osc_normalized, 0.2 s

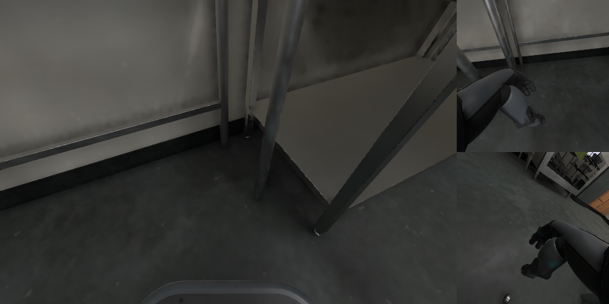R 167 -590 191, 5 -1 -100, -19 -98 0, 50, tips 17 14 124, 27 80 124, 6 80 125, -13 40 66. L -136 602 352, 30 -37 -88, -76 -66 2, 56, tips 16 -10 124, 27 -83 125, 6 -83 124, -13 -40 67. Base. Head 0 49. Camera 128 0 783, 66 0 -75, 0 -100 0

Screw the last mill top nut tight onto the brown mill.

[-0.102, 0.168, -0.160, -0.005, -0.027, -0.004, -0.03, 0.000, 0.000, 0.000, 0.000, 0.000, 0.000, 0.000, 0.000, 0.000, 0.000, 0.000, 0.000, 0.000, 0.000, 0.000, 0.000, 0.000, 0.000, -0.17, 0.000, 0.000, 0.000, 0.000, 0.000, 0.000, 0.000, 0.000, 0.000, 0.000, 0.000, 0.000, 0.000, 0.000, 0.000, 0.000, 0.000]
